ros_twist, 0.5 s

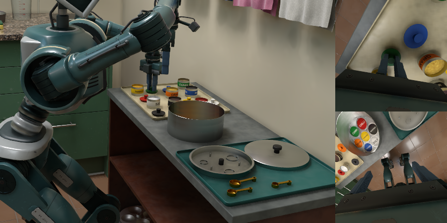R 352 8 1038, 0 0 -100, 0 -100 0, 110. L 298 559 785, 1 0 -100, 79 -62 1, 17. Base. Camera 353 -1499 1441, 1 94 -35, 100 1 6

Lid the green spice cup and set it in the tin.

right_twist: {linear: {x: 0.000, y: 0.000, z: 0.000}, angular: {x: 0.00, y: 0.00, z: 0.00}}
right_gripper: {position: 0.110}
left_twist: {linear: {x: 0.022, y: 0.014, z: 0.056}, angular: {x: 0.00, y: 0.00, z: 0.00}}
left_gripper: {position: 0.000}
cmd_vel: {linear: {x: 0.000, y: 0.000}, angular: {z: 0.000}}
